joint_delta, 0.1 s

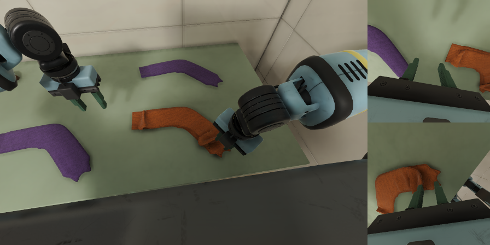R joints 125 46 -112 139 70 -71 152, 363 -158 855, 16 8 -98, -82 -54 -18, 28. L joints 119 46 -90 104 91 -90 59, 508 223 924, 0 -1 -100, 1 -100 1, 50. Torso joints 395. Base. Head -8 58. Camera 186 -10 1284, 52 -7 -85, -14 -99 0

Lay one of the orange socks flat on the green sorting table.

R505473492469559488478500 L502500501501501498501500 T498 B500500500 E500500
